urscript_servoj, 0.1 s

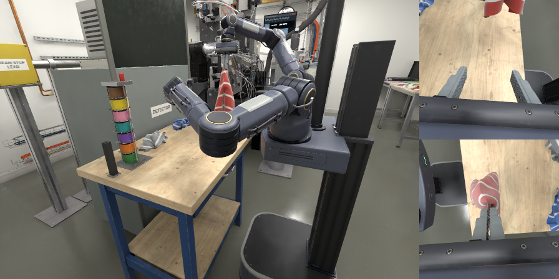R joints 33 35 83 86 -39 94 -40, 429 -115 1222, 0 24 -97, 100 0 0, 2. L joints 66 80 94 104 -56 73 -55, 442 159 1019, 0 -76 -64, -100 0 0, 70. Torso joints 588. Base. Camera 20 907 1247, 42 -83 -37, -90 -44 -3
servoj([0.5674, 0.6182, 1.4542, 1.5056, -0.6841, 1.6347, -0.7031]) # right
rq_move(249) # right
servoj([1.1539, 1.4008, 1.6462, 1.8138, -0.9718, 1.2824, -0.9551]) # left
rq_move(93) # left
set_torso([0.588])
set_base([0.000, 0.000, 0.0000])

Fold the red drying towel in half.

servoj([0.5684, 0.6099, 1.4485, 1.5064, -0.6774, 1.6285, -0.6773]) # right
rq_move(245) # right
servoj([1.1554, 1.4057, 1.6467, 1.8124, -0.9673, 1.2824, -0.9567]) # left
